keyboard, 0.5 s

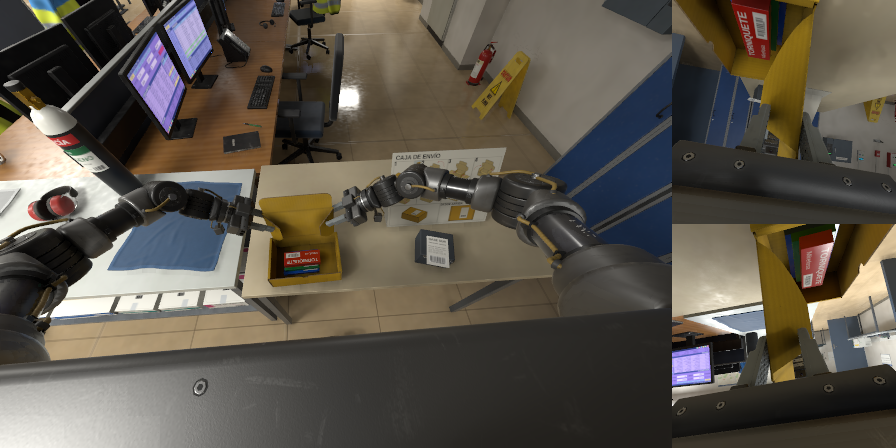R -20 613 419, -82 57 -4, 9 5 -99, 34. L -210 614 398, 81 57 9, -7 -5 100, 34. Base. Head -4 57. Camera 813, 0 84 54, 100 0 0

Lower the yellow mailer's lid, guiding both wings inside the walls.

R> x9 L> x9
